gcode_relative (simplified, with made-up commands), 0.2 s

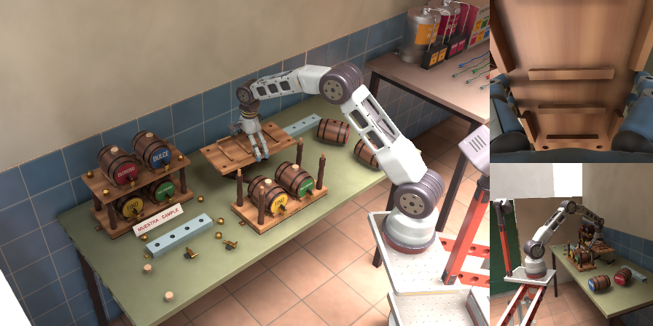R 806 -428 146, 0 0 -100, 52 -86 0, 126, tips 18 -89 136, 18 91 136, -18 90 136, -18 -91 136. Base. Camera 925 1134 1329, -5 -78 -63, -100 6 0

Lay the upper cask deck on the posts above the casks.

G91 G1 X-10.5 Y15.1 Z43.9 A-0.1 B-0.1 C1.2 S126.1
